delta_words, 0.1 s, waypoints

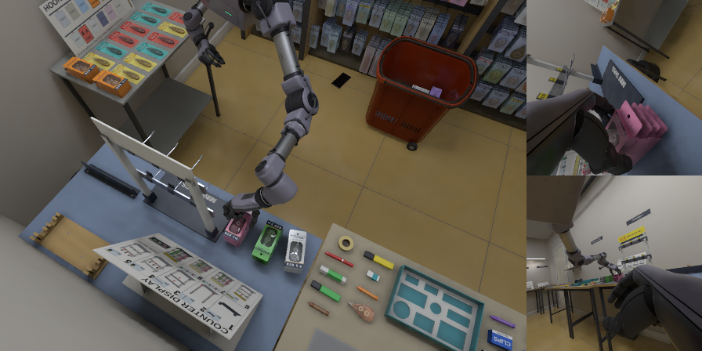R -198 1020 1147, 74 46 -48, -23 -50 -83, 22, tips 15 28 124, 22 66 125, 5 65 126, -11 40 66, -27 37 59. L -81 1003 380, -22 86 -45, 90 0 -44, 66, tips 15 -7 125, 24 -87 125, 5 -87 125, -11 -40 66, -27 -37 60. Base. Camera 1072, -1 88 48, 100 1 0

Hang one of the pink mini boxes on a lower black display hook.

R right 0 tipaway 0t500499501i500500500m500501500r500500500l500500499 L right 0 tipaway 0 close 11t500495500i499506500m500506500r500500501l500499500 B500500500
